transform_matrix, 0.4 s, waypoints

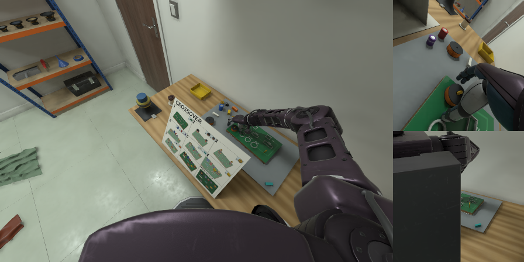R 563 -231 46, 0 0 -100, 73 68 0, 68, tips 13 -1 105, 20 80 105, 6 80 105, -8 34 51, -18 33 47. Base. Camera 121 -3 706, 54 0 -84, 0 -100 0
matrix: -0.683 0.730 0.001 0.563 0.730 0.683 0.001 -0.231 0.000 0.001 -1.000 0.046; gripper: 0.068; thumb: 0.013 -0.001 0.105; index: 0.020 0.080 0.105; middle: 0.006 0.080 0.105; ring: -0.008 0.034 0.051; little: -0.018 0.033 0.047
base: 0.000 0.000 0.000

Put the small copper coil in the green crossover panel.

matrix: -0.683 0.730 0.001 0.563 0.730 0.683 0.000 -0.231 0.000 0.001 -1.000 0.054; gripper: 0.071; thumb: 0.013 -0.002 0.104; ring: -0.008 0.034 0.055; little: -0.018 0.033 0.048
